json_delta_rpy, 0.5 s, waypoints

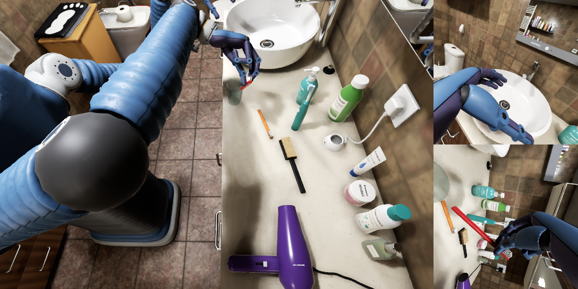R 699 178 224, 36 -70 -61, 92 39 10, 5, tips 15 32 144, 23 52 142, 6 52 142, -9 36 58. L 642 546 240, 80 -43 -42, -50 -87 -5, 116, tips 15 27 139, 23 -111 142, 6 -111 142, -11 -111 137. Camera 658 -291 678, -8 48 -87, 100 2 -8

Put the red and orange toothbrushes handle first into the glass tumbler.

{"right": {"position": {"x": -11.2, "y": 79.3, "z": 14.5}, "rotation": {"roll": -19.4, "pitch": 0.0, "yaw": 15.9}, "grip": 0.00, "thumb": {"thumb_x": 0.9, "thumb_y": 9.0, "thumb_z": -0.4}, "index": {"index_x": -0.7, "index_y": -3.8, "index_z": -1.3}, "middle": {"middle_x": -0.3, "middle_y": -6.3, "middle_z": -3.2}, "ring": {"ring_x": 0.0, "ring_y": -0.6, "ring_z": 0.4}}, "left": {"position": {"x": 0.7, "y": -0.4, "z": -0.4}, "rotation": {"roll": 0.1, "pitch": -0.1, "yaw": 0.0}}}
